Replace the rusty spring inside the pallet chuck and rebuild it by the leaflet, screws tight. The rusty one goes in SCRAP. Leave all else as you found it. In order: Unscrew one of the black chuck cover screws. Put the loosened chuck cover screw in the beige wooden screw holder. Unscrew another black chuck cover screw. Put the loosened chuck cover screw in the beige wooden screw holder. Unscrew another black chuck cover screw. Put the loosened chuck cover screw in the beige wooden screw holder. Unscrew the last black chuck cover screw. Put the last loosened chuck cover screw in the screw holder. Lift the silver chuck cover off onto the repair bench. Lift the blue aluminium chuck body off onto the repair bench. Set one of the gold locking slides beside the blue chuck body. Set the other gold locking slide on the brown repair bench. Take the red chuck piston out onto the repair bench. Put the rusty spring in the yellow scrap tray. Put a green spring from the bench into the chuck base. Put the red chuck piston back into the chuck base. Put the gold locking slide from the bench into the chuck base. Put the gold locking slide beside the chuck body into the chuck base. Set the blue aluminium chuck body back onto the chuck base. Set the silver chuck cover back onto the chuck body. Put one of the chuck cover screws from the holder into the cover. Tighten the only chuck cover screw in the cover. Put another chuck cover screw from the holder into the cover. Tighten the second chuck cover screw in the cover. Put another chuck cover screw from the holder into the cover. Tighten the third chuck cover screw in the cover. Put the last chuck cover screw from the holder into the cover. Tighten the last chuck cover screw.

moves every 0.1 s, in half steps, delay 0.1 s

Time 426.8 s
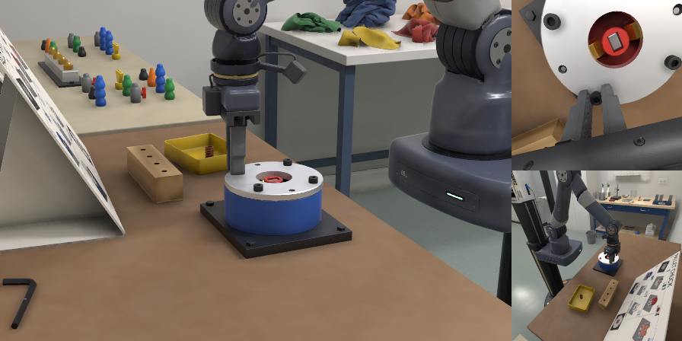C519 R495597535501600501522501402012e550478559

hold
hold
hold
R502500501500546500500
R502500501500592500500
R502500501500608500500
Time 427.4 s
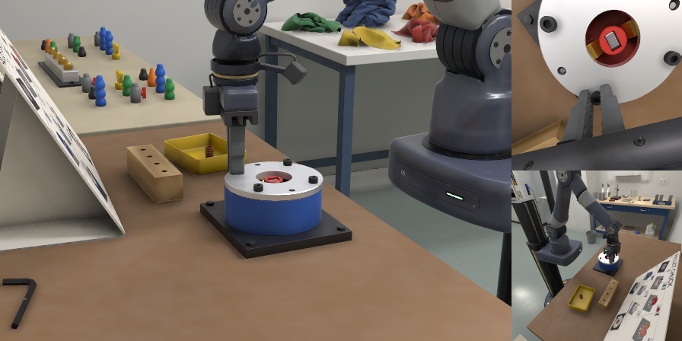C519 R495597535501600501507501400012e550478559

R502500501500608500500
R502498501500610500500
R502498501500610500500
R502498501500610500500
R502498501500610500500
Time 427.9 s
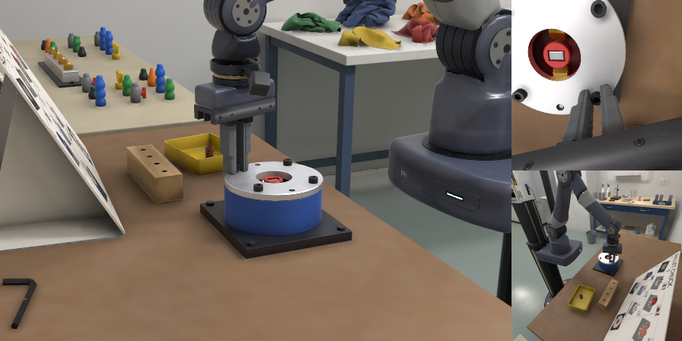C519 R495597535501600501418501443012e549479559

R502498501500608500500
R502498501500608500500
R502498501500608500500
R502498501500610500500
R504498501500608500500
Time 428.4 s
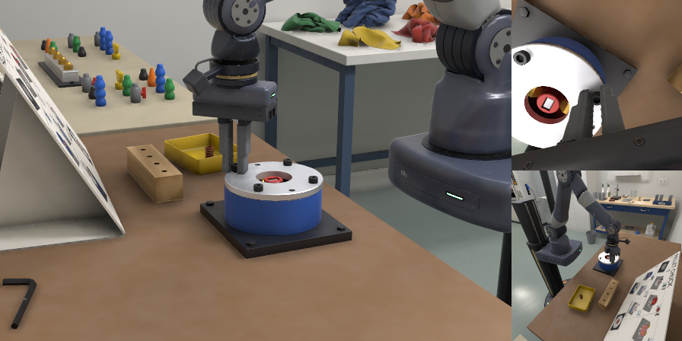C519 R495597535501600501410501543012e549479559

R504498501502610501500
R504498501500610500500
R504498501500610500500
R504498501500610500500
R504498501500608500500
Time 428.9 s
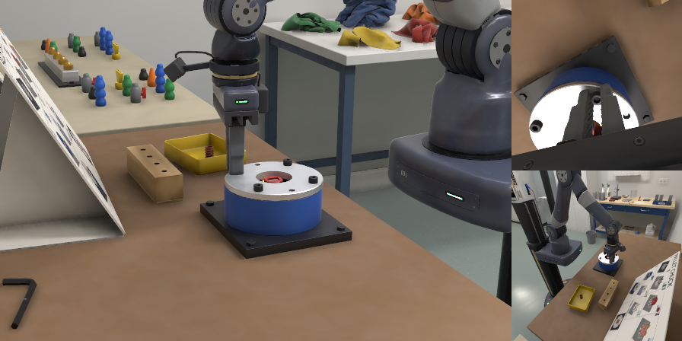C519 R495597535501600501492499600012e549479559

R504498501500612500500
R504498499500608500500
R503498499500610500500
R503498499500608500500
R503498499500610500500
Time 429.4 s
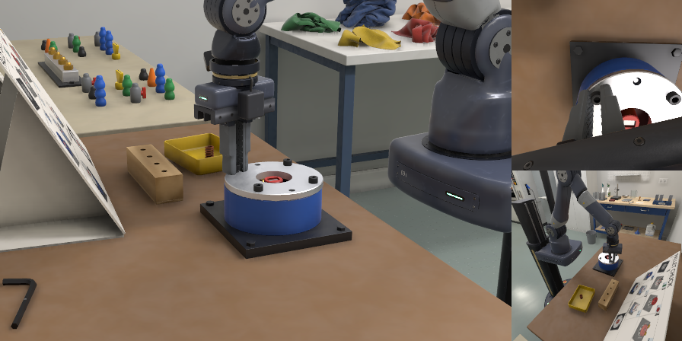C519 R495597535501600501582499557012e549479559

R503498499500608500500
R503498499500608500500
R503498499500608500500
R502498501500608500500
R502498501500596500510
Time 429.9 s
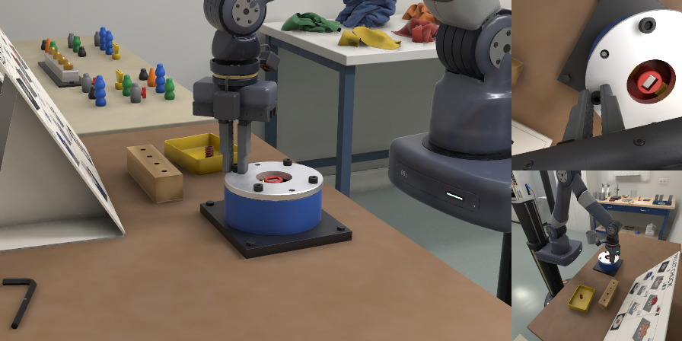C519 R495597535501600501591499459012e549479559

R502498501500518500508
R502498501500434500500
R500500500500396500500
R500500500500390500500
R502498501500392500500
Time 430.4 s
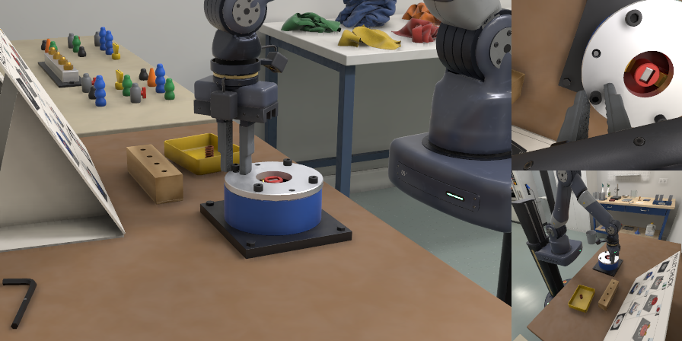C519 R495597535501600501593499464020e549479559

R501498503500392500500
R499498502500392500500
R499500502500390500500
R502500501501392498500
R502500501501392498500
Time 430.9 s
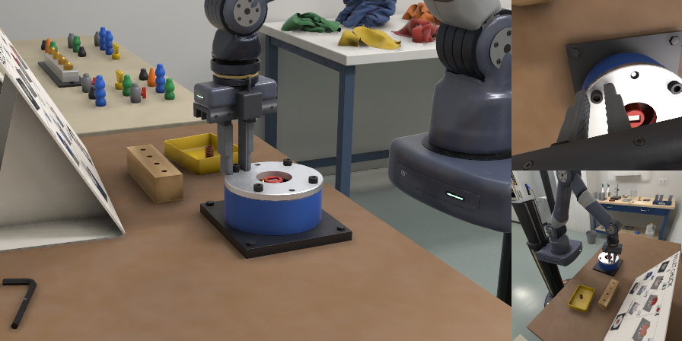C519 R495597535500600501578499563020e550478559

R502498501498390499500
R501498503498390499500
R499500502500392500500
R500500500500392500500
R502498501500390500500
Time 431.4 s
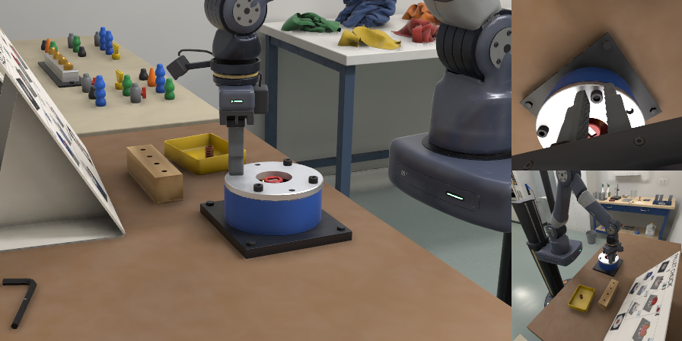C519 R495597535501600501496500600020e550478559

R501498503500390500500
R501500503500390500500
R500500500500392500500
R502500501500390500500
R502498501500390500500
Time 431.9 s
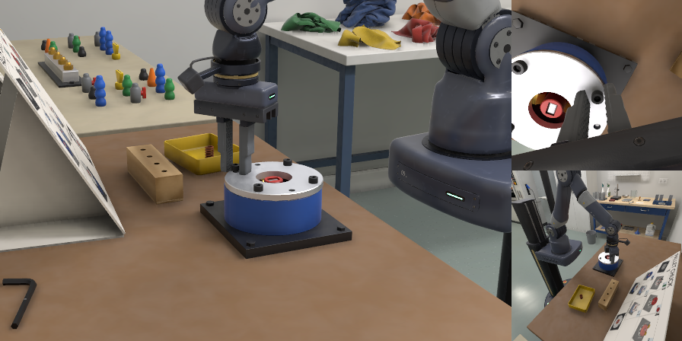C519 R495597535501600500407501537020e550478559

R501498503500390500500
R499500502500392500500
R499500502500390500500
R502498501500392500500
R502498501500392500500
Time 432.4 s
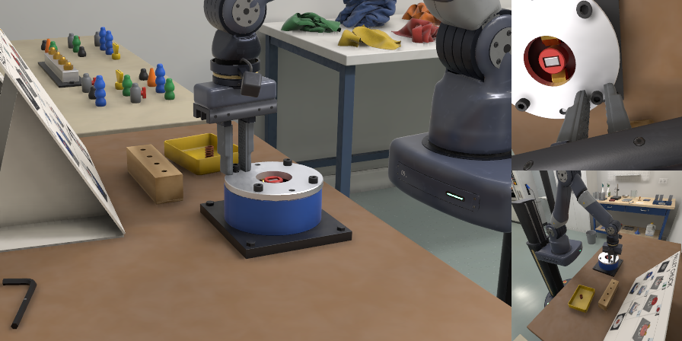C519 R495597535501600501422501438020e549479559

R502500501500390500500
R499500502500390500500
R499498502500400500500
R502498501500438500500
R502500501
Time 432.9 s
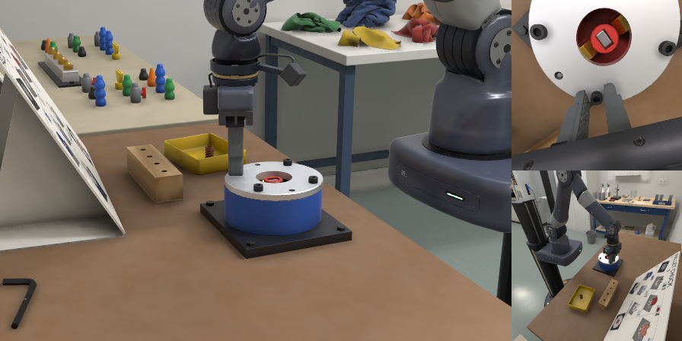C519 R495597535501600501511501401020e549479559

hold
R499500502500500500480
hold
hold
hold
